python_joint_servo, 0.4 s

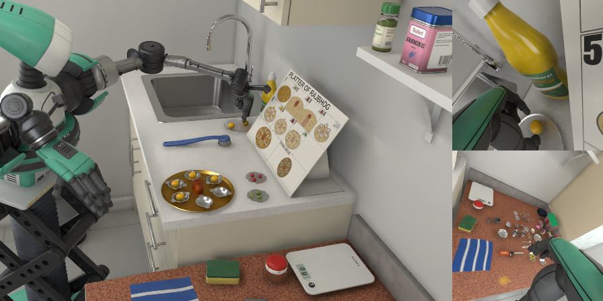R joints 102 91 -57 130 -88 91 -141, 382 -317 249, 0 0 -100, 100 0 0, 96, tips 15 -12 123, 21 106 124, 4 106 125, -13 107 122, -28 104 102. L joints 112 68 -116 68 61 -82 93, 515 630 41, -1 2 -100, -1 -100 -2, 24, tips 15 -20 124, 15 -74 126, 6 -44 74, -10 -40 66, -21 -39 59. Torso joints 248. Base. Camera 847 -973 813, -21 84 -50, 96 28 6
right.servo_j([1.789, 1.591, -0.992, 2.261, -1.543, 1.588, -2.468])
right.gripper.move(0.096)
right.move_thumb(0.015, -0.012, 0.123)
right.move_index(0.021, 0.106, 0.124)
right.move_middle(0.004, 0.106, 0.125)
right.move_ring(-0.013, 0.107, 0.122)
right.move_little(-0.028, 0.104, 0.102)
left.servo_j([1.961, 1.191, -2.026, 1.193, 1.069, -1.432, 1.624])
left.gripper.move(0.024)
left.move_thumb(0.015, -0.020, 0.124)
left.move_index(0.015, -0.074, 0.126)
left.move_middle(0.006, -0.044, 0.074)
left.move_ring(-0.010, -0.040, 0.066)
left.move_little(-0.021, -0.039, 0.059)
torso.move(0.248)
base.move(0.000, 0.000, 0.000)

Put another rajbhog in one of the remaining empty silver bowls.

right.servo_j([1.793, 1.589, -0.989, 2.259, -1.540, 1.593, -2.469])
left.servo_j([1.957, 1.183, -2.073, 1.192, 1.084, -1.393, 1.653])
left.gripper.move(0.011)
left.move_thumb(0.015, -0.030, 0.125)
left.move_index(0.016, -0.064, 0.126)
torso.move(0.246)
